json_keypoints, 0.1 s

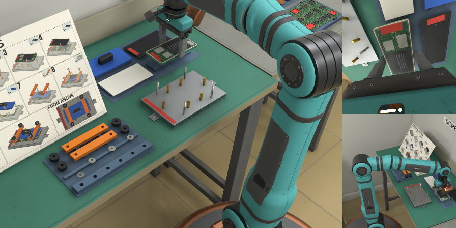R 564 -55 64, 1 0 -100, 99 14 1, 75. Camera -451 742 984, 57 -46 -68, -58 -81 6
{"arm": {"points": [563.1, -54.8, 184.0, 517.0, -61.3, 63.8, 610.8, -48.5, 64.3]}}

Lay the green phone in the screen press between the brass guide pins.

{"arm": {"points": [506.2, -30.7, 203.2, 461.5, -36.9, 83.0, 551.7, -24.4, 83.4]}}
